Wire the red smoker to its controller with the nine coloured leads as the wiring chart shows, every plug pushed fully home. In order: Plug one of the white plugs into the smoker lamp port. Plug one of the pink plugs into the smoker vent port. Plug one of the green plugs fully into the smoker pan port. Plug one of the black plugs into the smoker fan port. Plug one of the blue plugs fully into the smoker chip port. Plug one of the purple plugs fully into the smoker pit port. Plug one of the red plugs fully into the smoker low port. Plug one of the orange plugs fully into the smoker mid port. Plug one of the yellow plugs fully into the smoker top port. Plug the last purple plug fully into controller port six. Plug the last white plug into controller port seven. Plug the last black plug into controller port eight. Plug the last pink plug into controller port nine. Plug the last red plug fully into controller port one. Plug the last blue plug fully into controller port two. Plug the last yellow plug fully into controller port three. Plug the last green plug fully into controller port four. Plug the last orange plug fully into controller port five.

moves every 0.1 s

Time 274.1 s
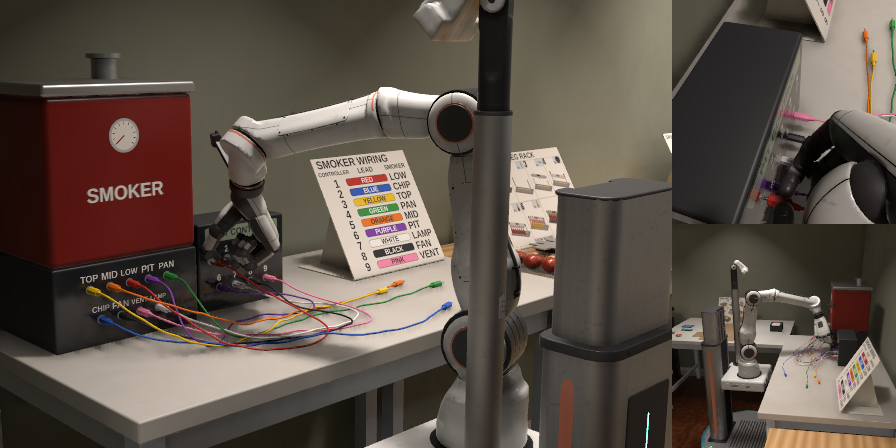C510 R441603703439579509567545560000t523553655i526579657m510564589r486561580l469559572e550526625

R502500499t501498500i501502500
R503501497t500497500i500503500
R505502494t500497500i500503500
R504502492t500497500
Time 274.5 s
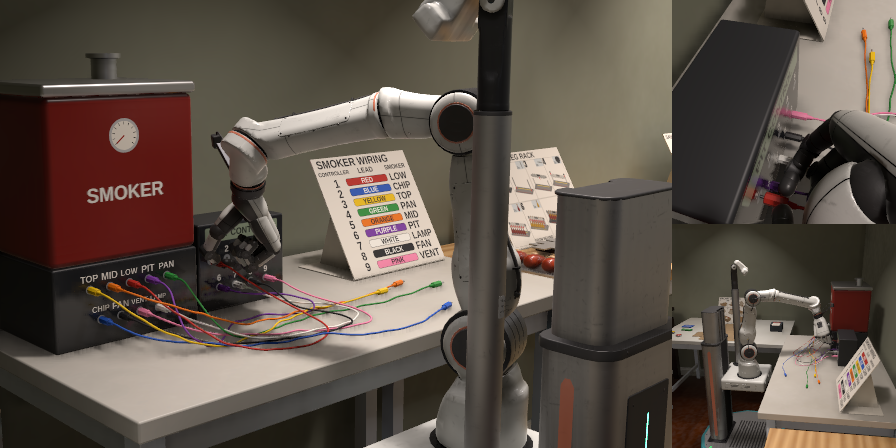C510 R442603701439579509567545560002t523550655i527583657m510564589r486561580l469559572e551526624

R503503493
R502503496t501500500i499501500m500499505r500498503l500499502
Rt500501500l501498503
Rm499499508r500499505l501496504
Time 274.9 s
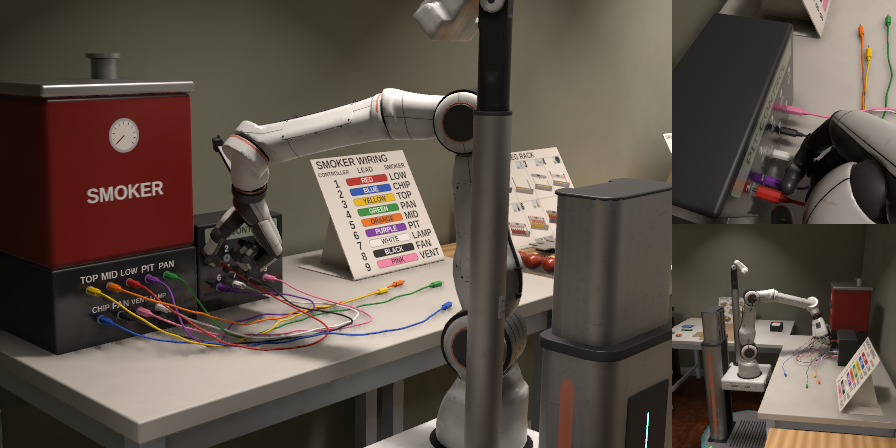C510 R443604699439579509567545560003t524549655i526584657m510563593r486559582l469558574e552525624

R501499500m499500508r500499504l501498506
Rt501500500m499500508r500498509
Rm500500503l501499504
Rm500500503r500499506l501500502
